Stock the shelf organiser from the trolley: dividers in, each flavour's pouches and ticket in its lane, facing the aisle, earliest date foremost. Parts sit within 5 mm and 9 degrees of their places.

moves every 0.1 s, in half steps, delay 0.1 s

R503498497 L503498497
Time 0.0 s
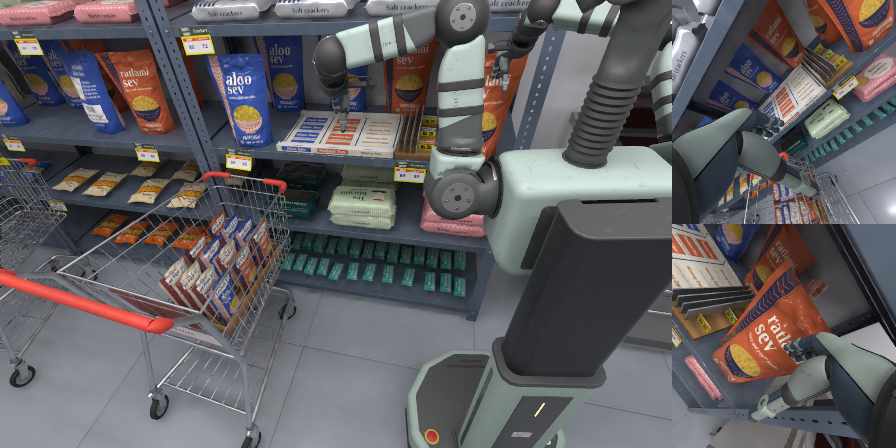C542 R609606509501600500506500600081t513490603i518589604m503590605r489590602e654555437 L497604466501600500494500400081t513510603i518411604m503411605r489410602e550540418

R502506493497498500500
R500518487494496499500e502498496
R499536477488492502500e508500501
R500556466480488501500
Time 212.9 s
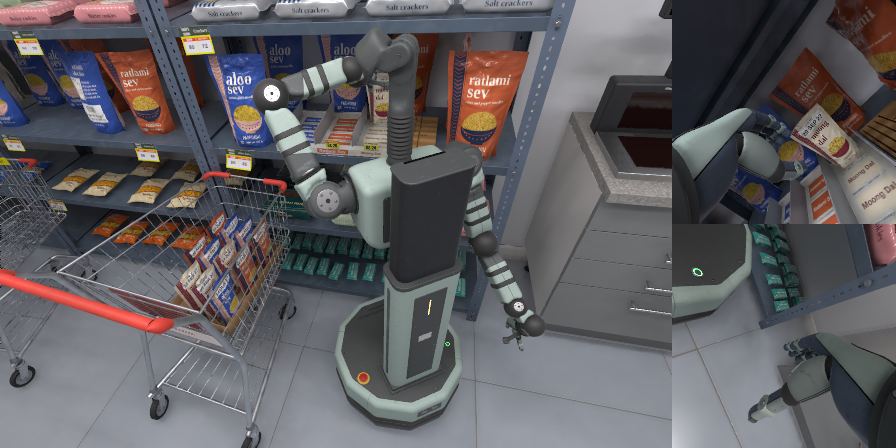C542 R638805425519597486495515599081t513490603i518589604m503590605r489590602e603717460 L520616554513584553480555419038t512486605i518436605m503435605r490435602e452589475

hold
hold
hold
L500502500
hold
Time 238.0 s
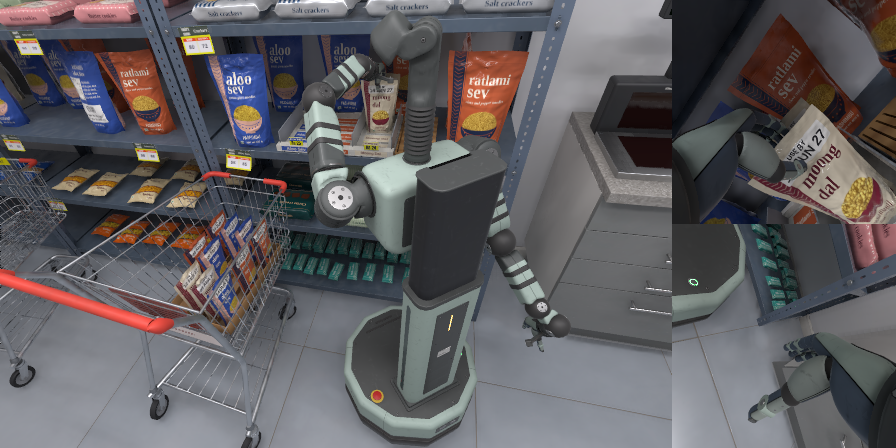C542 R648795418520597488488515598081t513490603i518589604m503590605r489590602e611706450 L529627587513589544474546415037t513485604i518436605m503436605r489435602e481596484

L482454440509490498500
L474464418506494498500
L468472402
L468478402503500500500
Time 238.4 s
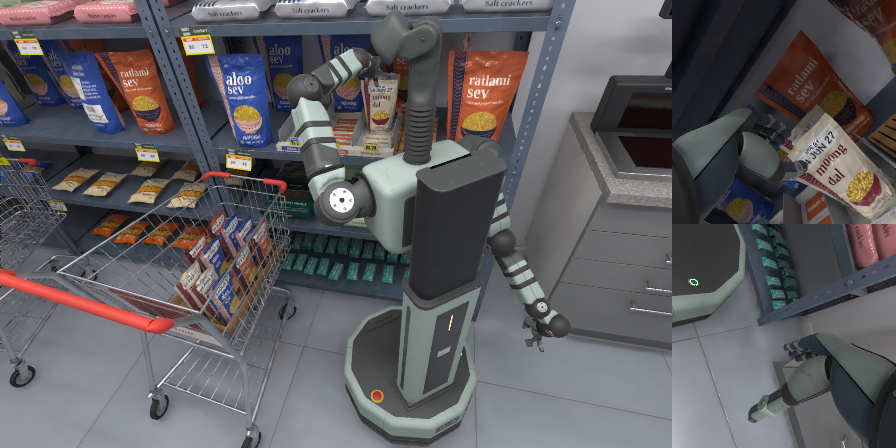C542 R648795418520597488488515598081t513490603i518589604m503590605r489590602e611706450 L524619571512586549479550416038t513486604i518436605m503436605r489435602e469587473

L474484412
L482490434
L488492458500500500500
L493496479
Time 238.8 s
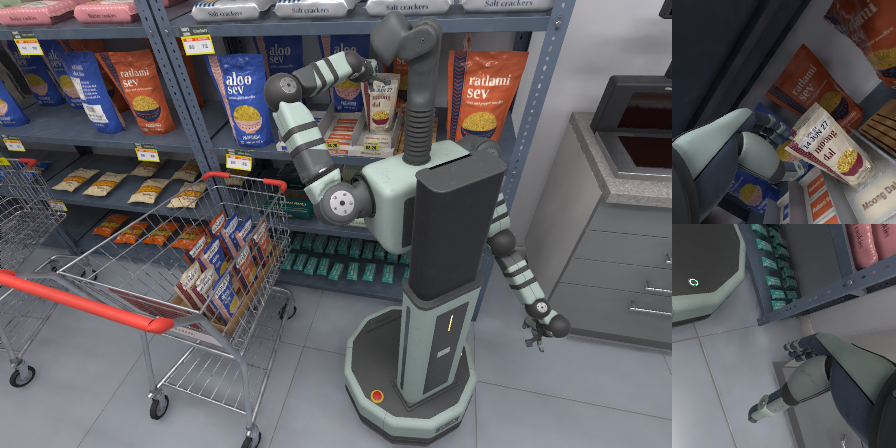C542 R648795418520597488488515598081t513490603i518589604m503590605r489590602e611706450 L520616557512586550479552417038t513486604i518436605m503436605r489435602e461583463

hold
hold
hold
hold
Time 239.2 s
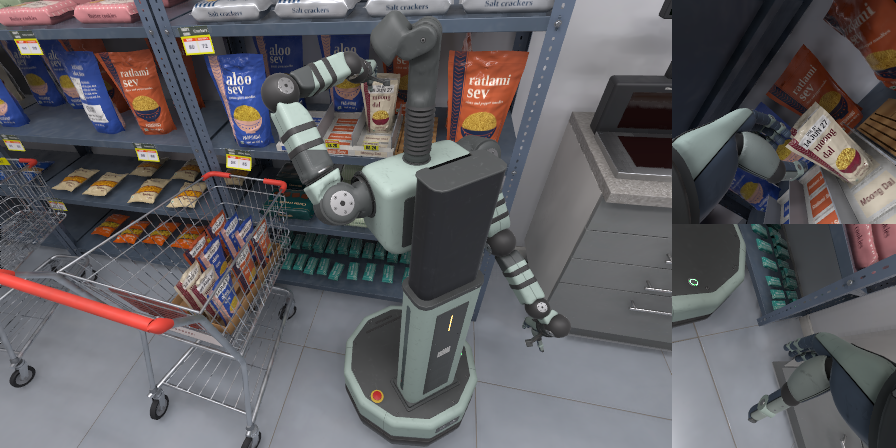C542 R648795418520597488488515598081t513490603i518589604m503590605r489590602e611706450 L520616556512586550479551417038t513486604i518436605m503436605r489435602e461582463

hold
L489504496500498500500
L479510494500496500500
L463516489497492500500e476510494
L447524486496488498500e470512489
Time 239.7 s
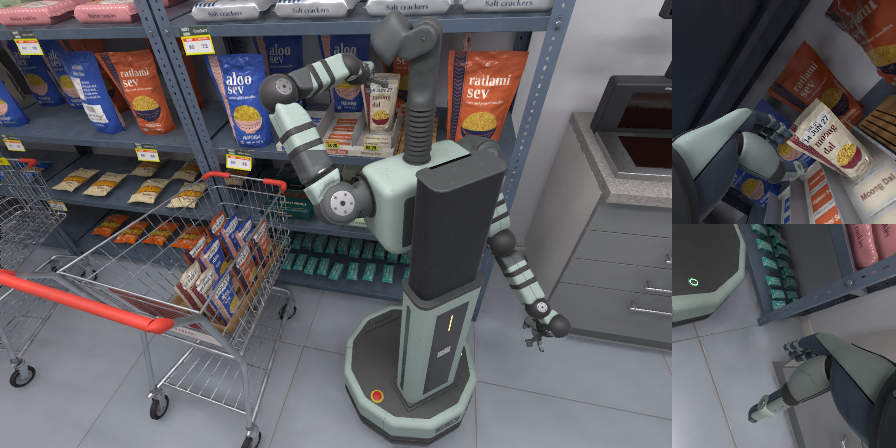C542 R648795418520597487488515598081t513490603i518589604m503590605r489590602e611706450 L516618555511586549482550416038t513486604i518436605m503436605r489435602e458583462

L429532483496484498500e461512481
L417540481494482499500
L408544477493482498500
L406546477493480498500
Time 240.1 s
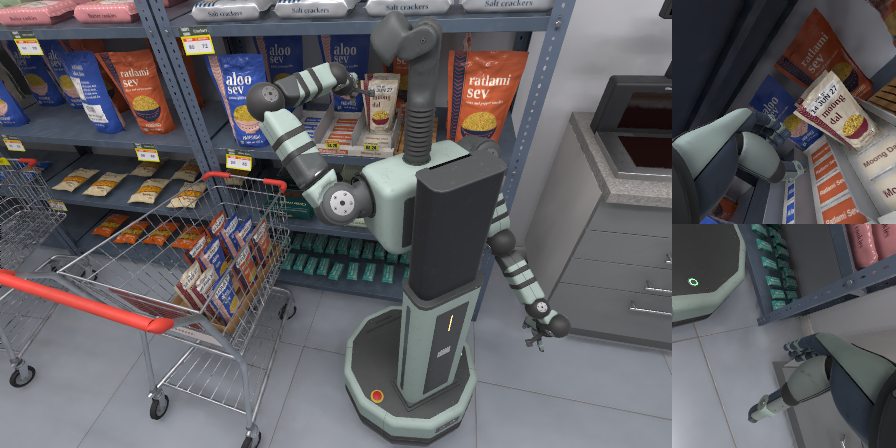C542 R648795418520597488488515598081t513490603i518589604m503590605r489590602e611706450 L499627551506588547493547412038t513486604i518436605m503436605r489435602e449586457

L404546478492478499500
L406546477492480499500
L409546474493480498500
L409548472493478498500e457528470
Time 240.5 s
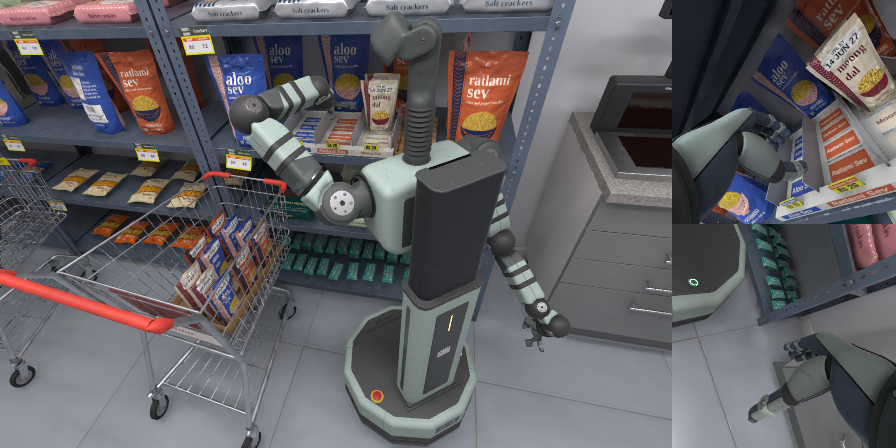C542 R648795418520597488488515598081t513490603i518589604m503590605r489590602e611706450 L479637545501591542507542410038t513486604i518436605m503436605r489435602e440591450

L409548469493478498500e459532469
L411550465493478498500e462530467
L414550462493478498500e464530465
L416550461492478496500
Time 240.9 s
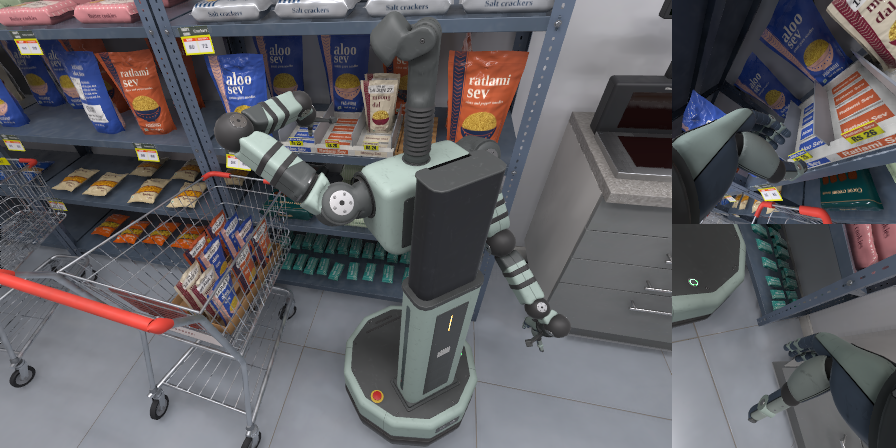C542 R648794418520597488488515598081t513490603i518589604m503590605r489590602e611706450 L460648538496593537523537410038t513486604i518436605m503436605r489435602e431597443

L413550461492478496500
L414548459495478497500
L416548458495478497500
L417550457493478498500
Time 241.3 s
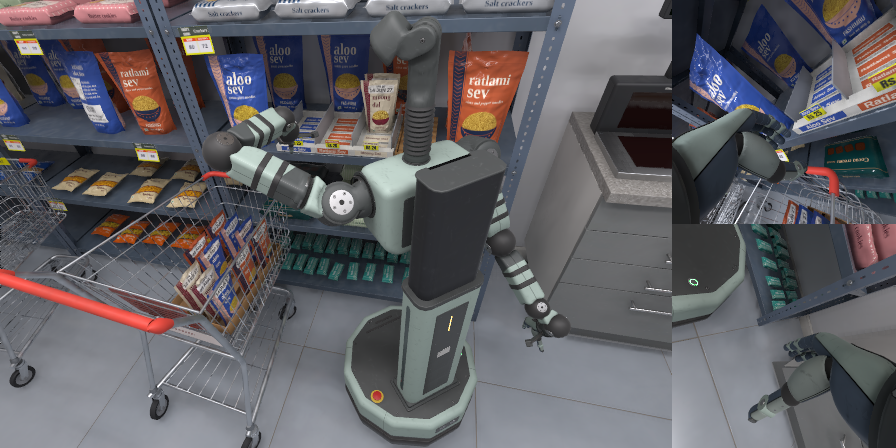C542 R648795418520597488488515598081t513490603i518589604m503590605r489590602e611706450 L441659529493595532539532413038t513486604i518436605m503436605r489435602e424605434

L418550454493478498500
L419548453493476498500e477546457
L420548450495476497500
L421550449495478497500
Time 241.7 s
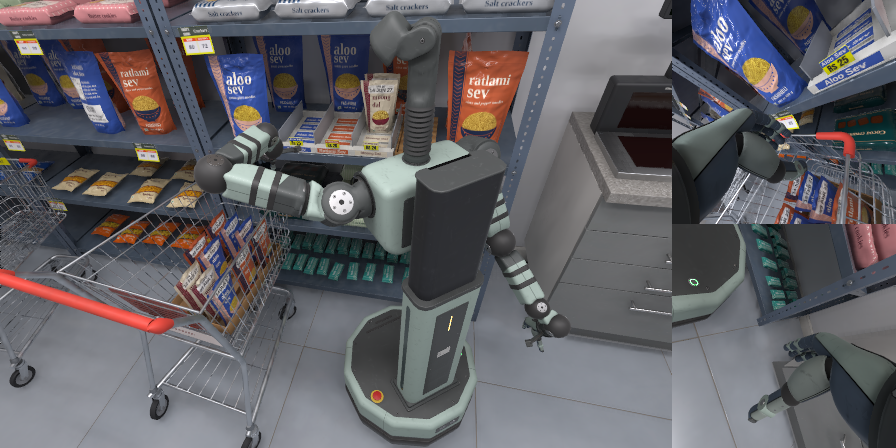C542 R648795418520597488488515598081t513490603i518589604m503590605r489590602e611707450 L424671518491596526554526420038t513486604i518436605m503436605r489435602e420615424

L423548447493478498500
L421548446493478498500
L421548446495478497500
L423548444493478495500
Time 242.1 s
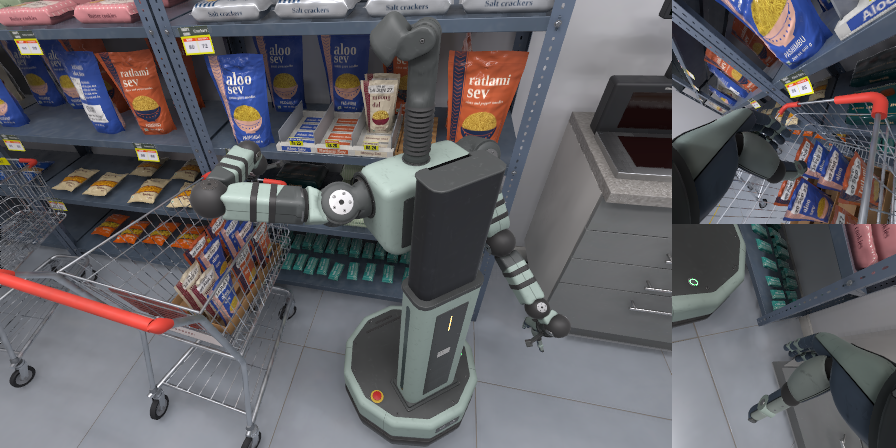C542 R648795418520597488488515598081t513490603i518589604m503590605r489590602e611706450 L407682506490598520566521428038t513486604i518436605m503436605r489435602e418625414

L426548442493478495500
L429548439495478497500
L431546435495480497500
L434544433495480497500
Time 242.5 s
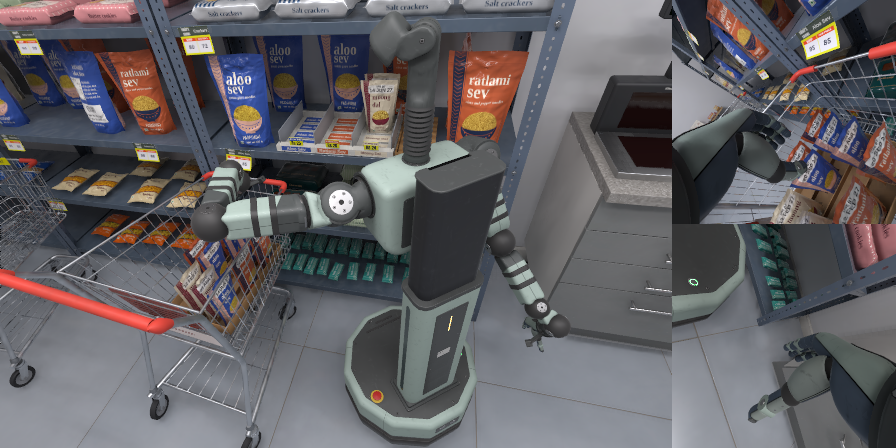C542 R648794418520597488488515598081t513490603i518589604m503590605r489590602e611706450 L392692492491599513578516439038t513486604i518436605m503436605r489435602e419635404

L436544429495480497500
L439544426495480497500
L440544425495480497500
L440544425495480497500
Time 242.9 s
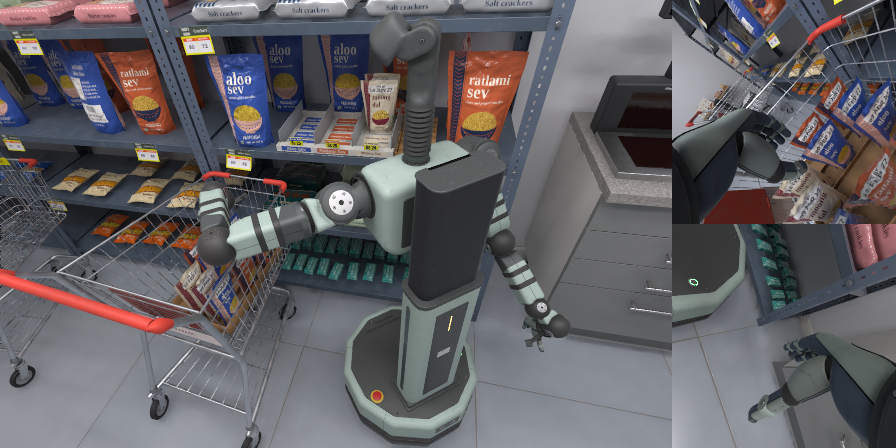C542 R648794418520597488488515598081t513490603i518589604m503590605r489590602e611706450 L378702476492599508586511451038t513486604i518436605m503436605r489435602e422645396

L442544426495480497500
L443546431495480497500
L450548440495484497500
L459550451496486498500
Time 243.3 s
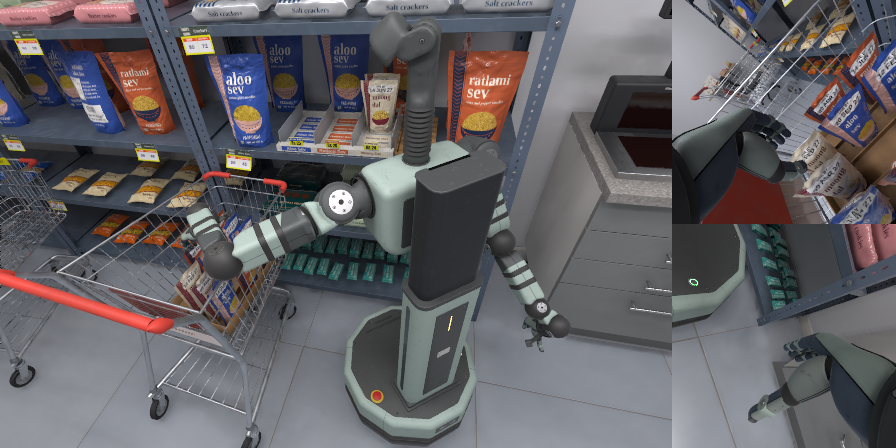C542 R648794418520597488488515598081t513490603i518589604m503590605r489590602e611706450 L366713461495600503593506463038t513486604i518436605m503436605r489435602e424649392

L471544465497490500500
L481538477497494500500
L491528489499496498500
L497518497
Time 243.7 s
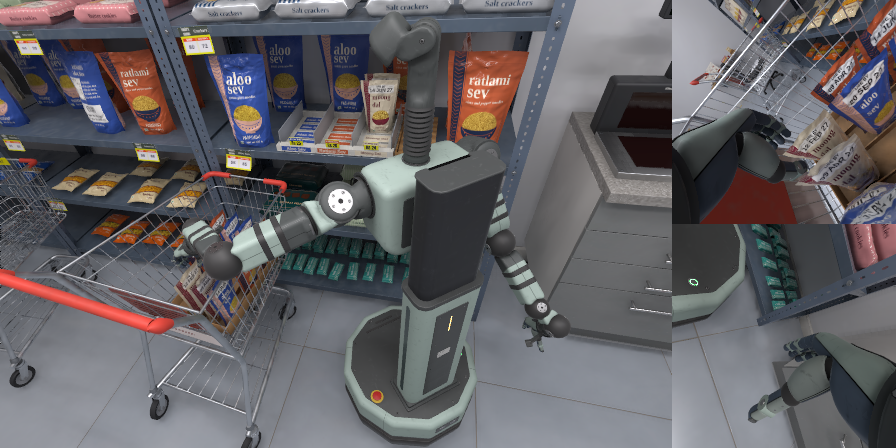C542 R648794418520597488488515598081t513490603i518589604m503590605r489590602e611706450 L362722455496600501595505468038t513486604i518436605m503436605r489435602e423648393

L501508502
hold
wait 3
L503498503
L504498505
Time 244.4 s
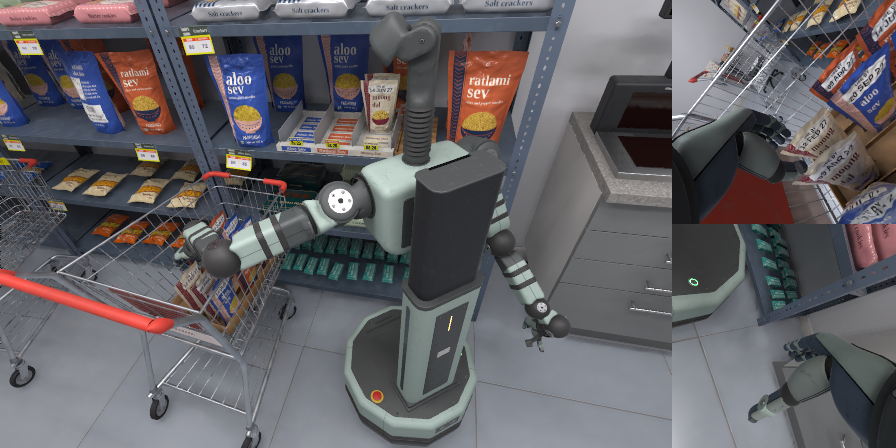C542 R648794418520597488488515598081t513490603i518589604m503590605r489590602e611706450 L362723455496600502595505468038t513486604i518436605m503436605r489435602e423648393

hold
hold
hold
L503508503
L504520505
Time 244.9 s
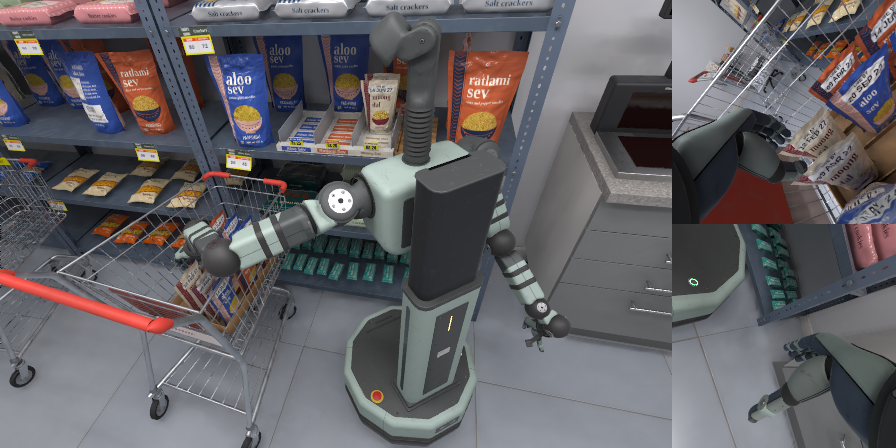C542 R648794418520597488488515598081t513490603i518589604m503590605r489590602e611706450 L362723455496600502595505468038t513486604i518436605m503436605r489435602e423647394

L505536506
L507550505
L504556505
L504556505
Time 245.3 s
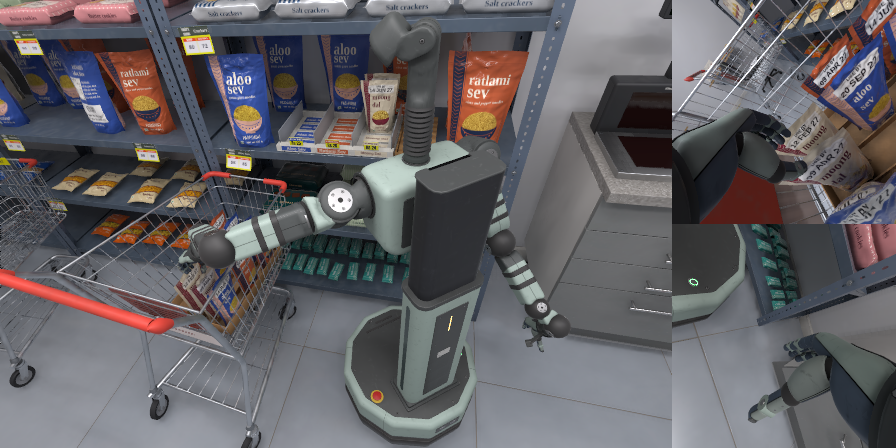C542 R648794418520597488488515598081t513490603i518589604m503590605r489590602e611706450 L363732456496600501595505468038t513486604i518436605m503436605r489435602e419641403

L504554505
L505554503
L504552505
L505548503502502499500
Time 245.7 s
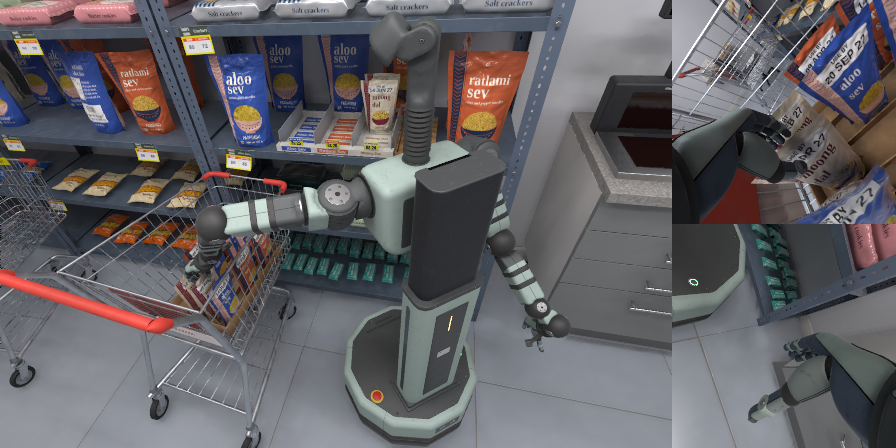C542 R648794418520597488488515598081t513490603i518589604m503590605r489590602e611706450 L363743456495600501595505468038t513486604i518436605m503436605r489435602e416640417

L504536502
L503522500
hold
L501502502
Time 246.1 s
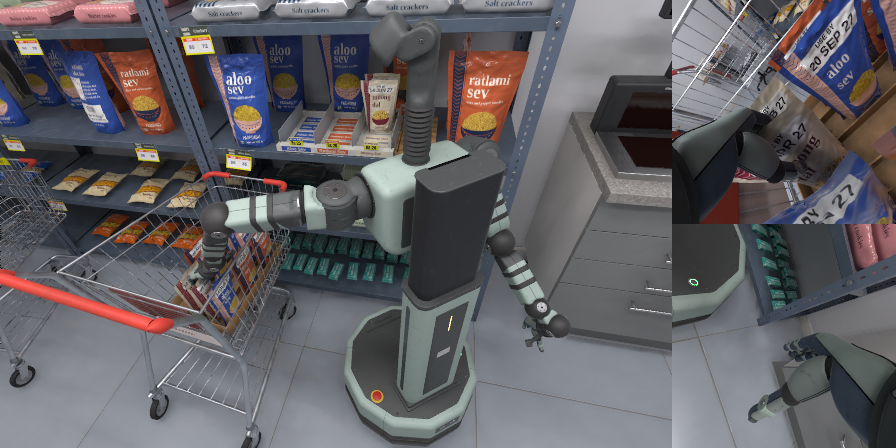C542 R648794418520597488488515598081t513490603i518589604m503590605r489590602e611706450 L363750456496600502594504468038t513486604i518436605m503436605r489435602e416643422

L500498500
Lt500496500i500503500m501503500r500504500
Lt500495500i500504500m501505500r500505500
Li500504500r500506500
